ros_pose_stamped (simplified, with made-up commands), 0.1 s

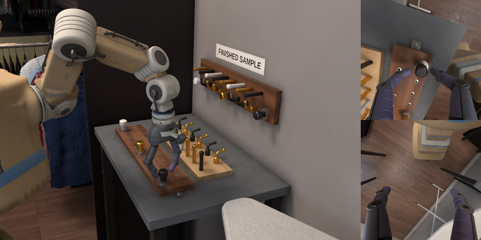R 324 -123 1105, 0 0 -100, 0 100 0, 126, tips 0 -74 146, 0 74 147. L 352 381 920, 0 0 -100, -20 -98 0, 39, tips 0 28 145, 0 -27 146. Base. Camera 919 -323 1423, -55 75 -36, 81 59 1
right_pose: {position: {x: 0.3240, y: -0.1229, z: 1.1049}, orientation: {x: 0.000, y: -1.000, z: 0.000, w: 0.001}}
right_gripper: {position: 0.1261}
right_thumb: {thumb_x: 0.0000, thumb_y: -0.0744, thumb_z: 0.1461}
right_index: {index_x: 0.0000, index_y: 0.0736, index_z: 0.1467}
left_pose: {position: {x: 0.3519, y: 0.3809, z: 0.9200}, orientation: {x: -0.995, y: 0.100, z: 0.000, w: 0.001}}
left_gripper: {position: 0.0388}
left_thumb: {thumb_x: 0.0000, thumb_y: 0.0281, thumb_z: 0.1453}
left_index: {index_x: 0.0000, index_y: -0.0273, index_z: 0.1465}
base: {forward: 0.0000, left: 0.0000, turn_left: 0.000}

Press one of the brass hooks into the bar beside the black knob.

right_pose: {position: {x: 0.3236, y: -0.1230, z: 1.1050}, orientation: {x: 0.000, y: -1.000, z: -0.001, w: 0.001}}
left_pose: {position: {x: 0.3522, y: 0.3809, z: 0.9286}, orientation: {x: -0.995, y: 0.100, z: 0.000, w: 0.001}}
left_gripper: {position: 0.0312}
left_thumb: {thumb_x: 0.0000, thumb_y: 0.0242, thumb_z: 0.1464}
left_index: {index_x: 0.0000, index_y: -0.0229, index_z: 0.1465}
base: {forward: 0.0001, left: 0.0000, turn_left: -0.001}
